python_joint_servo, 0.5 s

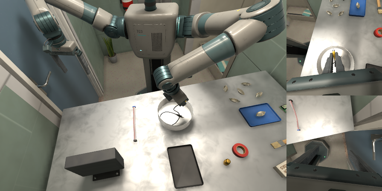R joints -14 129 28 124 -54 77 -136, 427 -353 227, 0 0 -100, 0 -100 0, 128. L joints 123 27 -125 112 -60 88 17, 479 214 106, -26 33 -91, 79 62 0, 10. Torso joints 626. Base. Camera 929 167 733, -59 -20 -78, -19 98 -10
right.servo_j([-0.248, 2.244, 0.486, 2.166, -0.936, 1.342, -2.371])
right.gripper.move(0.128)
left.servo_j([2.144, 0.473, -2.182, 1.953, -1.043, 1.527, 0.291])
left.gripper.move(0.010)
torso.move(0.626)
base.move(0.000, 0.000, 0.000)

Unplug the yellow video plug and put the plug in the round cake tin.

left.servo_j([2.079, 0.569, -2.209, 2.010, -1.050, 1.272, 0.879])
left.gripper.move(0.000)
